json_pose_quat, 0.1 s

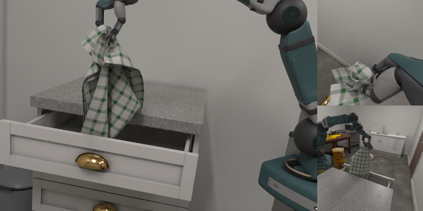R 514 -399 1152, 5 6 -100, 66 -75 -1, 0, tips 17 34 123, 22 51 123, 4 46 125. Camera 922 394 1200, -59 -77 -25, -80 58 12
{"arm": {"position": [0.514, -0.399, 1.152], "rotation": [0.018, -0.936, -0.351, -0.033], "gripper": 0.000, "thumb": [0.017, 0.034, 0.123], "index": [0.022, 0.051, 0.123], "middle": [0.004, 0.046, 0.125]}}

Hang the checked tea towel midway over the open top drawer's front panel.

{"arm": {"position": [0.515, -0.399, 1.138], "rotation": [0.017, -0.936, -0.350, -0.032], "thumb": [0.019, 0.065, 0.108], "index": [0.019, 0.034, 0.114], "middle": [0.005, 0.034, 0.118]}}
